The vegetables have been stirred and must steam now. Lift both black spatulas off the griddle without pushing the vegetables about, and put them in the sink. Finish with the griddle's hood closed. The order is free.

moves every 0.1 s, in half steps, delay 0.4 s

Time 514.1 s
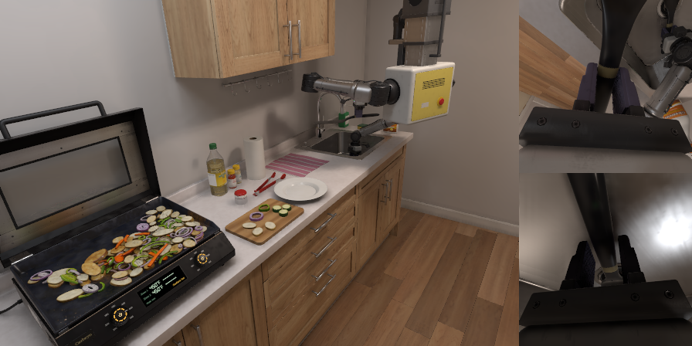C524 R656734821491600496534500406042e721647788 L642635751500600500506500600023e566574724

R503458499502500501500e533482530
R509428496e556470543
R516410489e568464546
R526400476
R535400470
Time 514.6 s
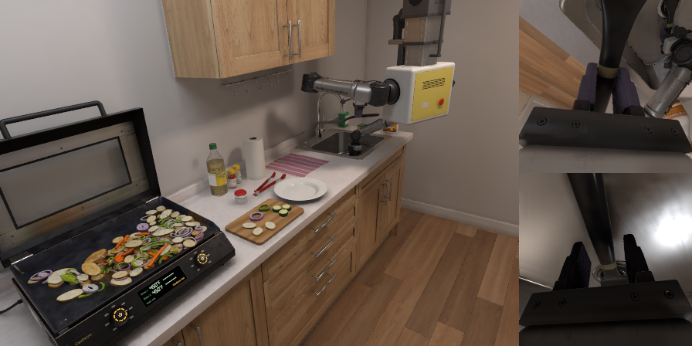C524 R656730820491600497534500406044e725645790 L642635751500600500506500600023e566574724

R537398471
R532396475
R525392478
R525392478
R537396478499498497500e545452523
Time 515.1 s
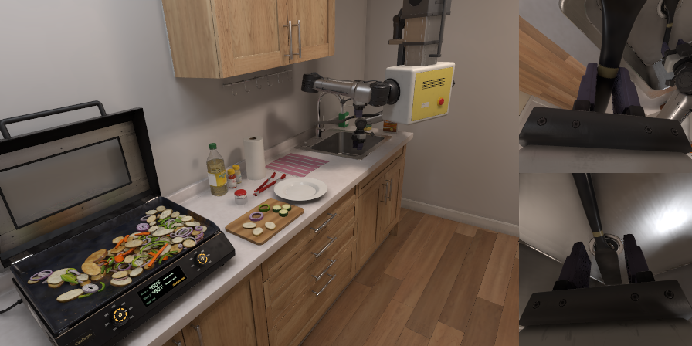C524 R663705815491600498534501406044e744636800 L642635751500600500506500600023e566574724

R550404476e553450521 L502500501
R568416474499496497500 L507508516499496502500
R581430472500496496500 L513516532499492502500
R592440469501494494500 L524530557501488503500
R596450470501494494500 L531538575500484504500
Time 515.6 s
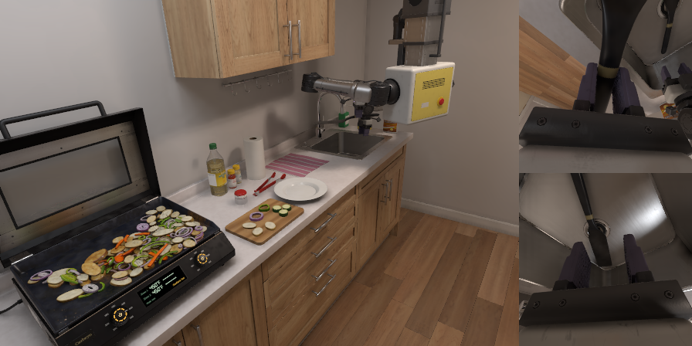C524 R672679809492600498535501406044e757624806 L642635751500600500506500600023e566574724

R601458468500494493500 L537546586500480504500
R603462469501494494500 L537546589501480506500
R600466470500492496500 L536548590501480506500
R595468471500492496500 L538548591501480506500
R575476478500494496500 L537552589500480504500e570528555
